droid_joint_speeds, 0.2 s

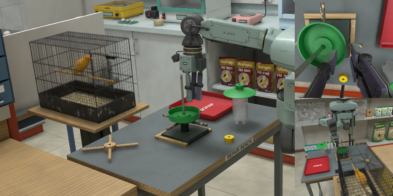R joints 66 109 -79 86 -67 99 21, 732 -164 132, 0 9 -100, 5 -99 -9, 24. Torso joints 616. Base. Camera -331 1054 701, 69 -65 -33, -71 -70 -9

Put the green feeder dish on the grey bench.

[0.02, -0.11, -0.10, 0.12, -0.10, -0.13, 0.03, 0.80, 0.000, 0.000, 0.000, 0.00]
